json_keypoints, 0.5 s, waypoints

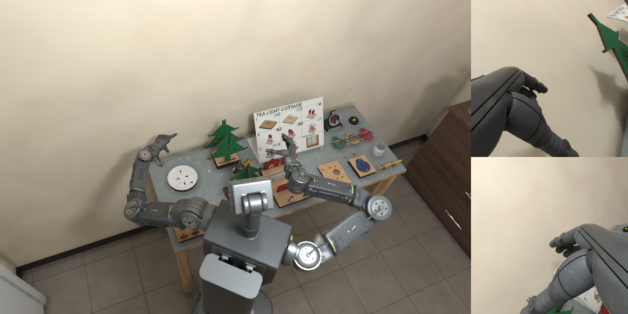R 430 33 1355, 35 92 -20, 94 -34 5, 81, tips 13 -10 103, 18 89 104, 3 90 105, -11 90 102, -24 88 86. L 497 565 1004, 64 -11 -76, -75 12 -65, 60, tips 13 11 103, 13 -88 104, 5 -36 63, -9 -33 56, -18 -33 50. Base. Camera -457 -94 2436, 56 18 -80, 38 -93 5
{"right": {"points": [388.6, -77.2, 1379.5, 383.1, 49.9, 1352.5, 477.4, 15.3, 1357.5], "thumb": [12.5, -10.3, 103.3], "index": [17.8, 89.0, 104.3], "middle": [3.3, 89.6, 105.3], "ring": [-10.6, 89.9, 102.2], "little": [-23.6, 87.9, 85.8]}, "left": {"points": [419.7, 578.1, 1095.0, 467.2, 569.9, 978.1, 527.0, 560.1, 1030.4], "thumb": [12.7, 10.6, 103.2], "index": [12.9, -87.6, 104.3], "middle": [5.4, -36.5, 62.6], "ring": [-8.5, -33.4, 55.5], "little": [-17.9, -32.7, 50.5]}, "base": [0.0, 0.0, 0.000]}

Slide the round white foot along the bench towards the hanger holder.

{"right": {"points": [388.8, -77.4, 1379.3, 383.3, 49.8, 1352.4, 477.6, 15.1, 1357.5]}, "left": {"points": [462.7, 539.1, 984.0, 464.8, 572.6, 862.1, 529.5, 528.1, 877.2], "thumb": [12.7, 10.4, 103.3], "index": [13.5, -89.1, 104.2], "middle": [5.5, -36.8, 62.0], "ring": [-8.6, -33.5, 55.3], "little": [-17.6, -32.7, 50.4]}}
